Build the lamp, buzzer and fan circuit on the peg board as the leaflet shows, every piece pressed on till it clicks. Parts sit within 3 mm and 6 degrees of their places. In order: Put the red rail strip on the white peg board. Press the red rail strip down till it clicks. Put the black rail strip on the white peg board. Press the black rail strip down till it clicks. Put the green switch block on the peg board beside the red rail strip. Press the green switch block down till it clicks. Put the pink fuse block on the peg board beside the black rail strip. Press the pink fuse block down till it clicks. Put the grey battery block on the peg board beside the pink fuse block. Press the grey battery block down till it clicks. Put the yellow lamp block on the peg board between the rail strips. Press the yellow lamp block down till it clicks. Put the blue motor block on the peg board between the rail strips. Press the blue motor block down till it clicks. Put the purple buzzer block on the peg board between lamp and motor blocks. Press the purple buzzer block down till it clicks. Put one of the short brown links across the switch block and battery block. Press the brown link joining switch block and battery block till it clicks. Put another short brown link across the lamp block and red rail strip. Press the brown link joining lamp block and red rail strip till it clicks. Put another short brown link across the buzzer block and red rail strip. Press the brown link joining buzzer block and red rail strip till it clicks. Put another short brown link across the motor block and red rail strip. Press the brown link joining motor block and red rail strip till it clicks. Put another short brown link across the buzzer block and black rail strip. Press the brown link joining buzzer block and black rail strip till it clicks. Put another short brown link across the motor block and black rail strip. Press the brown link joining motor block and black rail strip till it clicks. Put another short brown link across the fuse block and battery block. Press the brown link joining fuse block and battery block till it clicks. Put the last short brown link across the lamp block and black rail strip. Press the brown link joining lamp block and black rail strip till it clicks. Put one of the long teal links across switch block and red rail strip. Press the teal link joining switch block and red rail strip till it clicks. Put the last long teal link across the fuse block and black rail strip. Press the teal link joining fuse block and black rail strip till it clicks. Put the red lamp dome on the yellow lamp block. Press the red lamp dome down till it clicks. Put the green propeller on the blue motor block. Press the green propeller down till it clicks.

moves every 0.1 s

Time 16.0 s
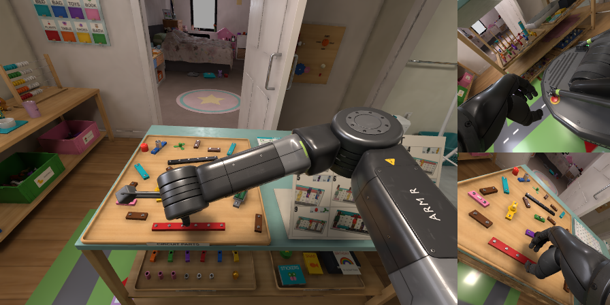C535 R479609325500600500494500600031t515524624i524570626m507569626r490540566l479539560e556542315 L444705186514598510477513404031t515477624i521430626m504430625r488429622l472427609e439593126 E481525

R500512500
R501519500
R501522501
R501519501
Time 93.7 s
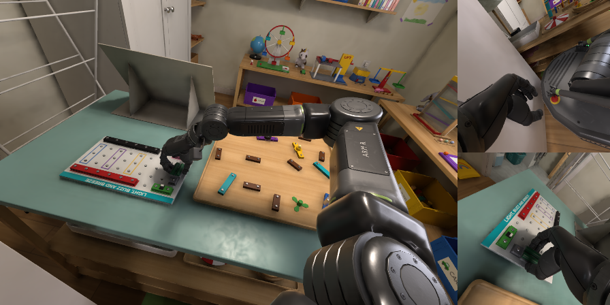C541 R473615348500600501402500519031t514521624i523567625m504567625r490543556l478541551e572550335 L464703168509599515521513403031t515477624i521430626m504430625r488429622l472427609e486591111 E455534

R502499500t500499500i500501500m499501500
R502499500t500499499i500502500m499501500
R501498500t500498500i500502500m500502500
R500497500t500493500i500508500m501508500r500499504l500500502
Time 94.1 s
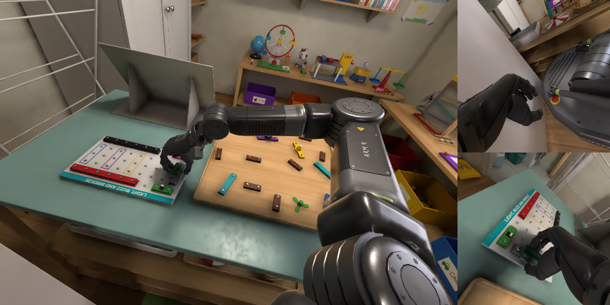C541 R473615348500600500402500518036t514519624i523571625m502571626r490543556l478541551e573550335 L464703168508599515521513403031t515477624i521430626m504430625r488429622l472427609e486591111 E455534

R500495501t501498500l500499503
R501486501m503506500r500498507l501498506
R504477502500501500500i500499500m503500500l500499504
R519474508500506500500m502498500r500500503
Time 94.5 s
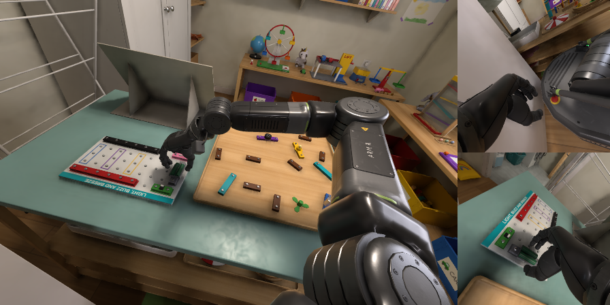C541 R474609348500600500402500519046t515517624i523577625m505578626r490541563l479540556e574549334 L464703167508599515521513403031t515477624i521430626m504430625r488429622l472427609e486591111 E455534

R535479515500513500500t500501500r500500502l500500502
R537487516500524500500r500500502
R532495514500532500500
R533499515500536499500r500499501l501500502
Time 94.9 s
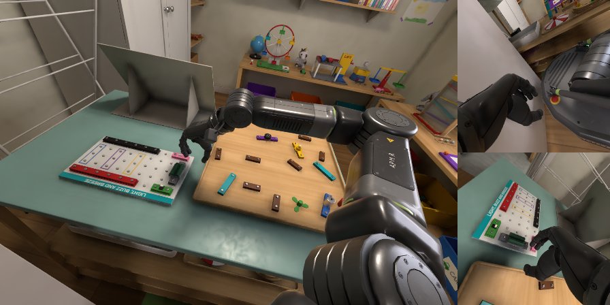C541 R488604354499600500412499547043t515518624i523575625m506576625r490541565l478540558e586552328 L464703168508599515521513403031t515477624i521430626m504430625r488429622l472427609e486591111 E455534

R540500518500537499500r500499501
R545500520500537500500
R549500521500537500500
R549500521499537500500
